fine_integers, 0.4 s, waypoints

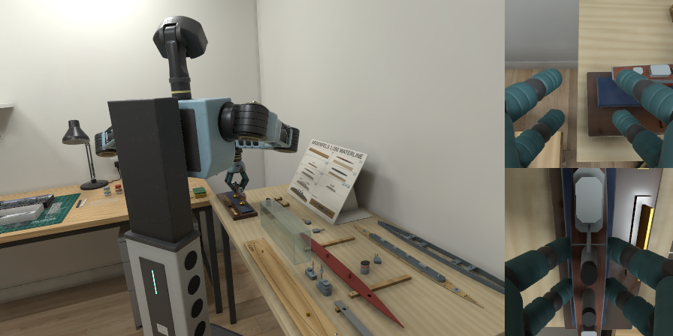R 418 61 87, 0 1 -100, -76 65 0, 18, tips 19 -17 130, 19 18 130, -19 17 130, -19 -18 130. L 480 222 151, 56 -52 -64, -68 -73 1, 39, tips 19 28 131, 19 -28 131, -19 -28 131, -19 28 131. Base. Camera -670 -658 537, 83 48 -27, 49 -87 -6
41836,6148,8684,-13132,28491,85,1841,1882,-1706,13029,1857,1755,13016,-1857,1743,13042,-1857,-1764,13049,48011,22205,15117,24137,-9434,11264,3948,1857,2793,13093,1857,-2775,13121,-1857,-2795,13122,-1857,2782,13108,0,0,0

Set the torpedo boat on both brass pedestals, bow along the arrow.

41795,6111,7519,-13122,28460,96,357,1880,-602,12652,1857,9,12336,-1857,-16,12359,-1857,-17,12367,47987,22173,15136,24135,-9439,11266,3945,1857,2796,13090,1857,-2778,13115,-1857,-2774,13114,-1857,2789,13102,-2,3,0
